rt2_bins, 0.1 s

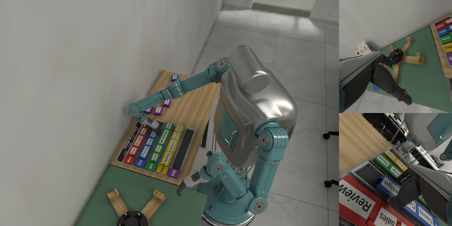R 454 -286 27, -3 2 -100, -81 59 4, 31, tips 15 16 124, 15 78 126, 7 45 62. L 402 237 227, 0 0 -100, -100 0 0, 96, tips 15 12 123, 21 -106 124, 4 -106 125. Base. Camera 655 804 1450, -18 -64 -75, -96 29 -2

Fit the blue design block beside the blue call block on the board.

0 128 128 128 128 128 128 168 128 126 128 128 130 128 128 128 128 128 128 128 128 128 128 0 128 128 128 128 128 128 128 128 128 128 128 128
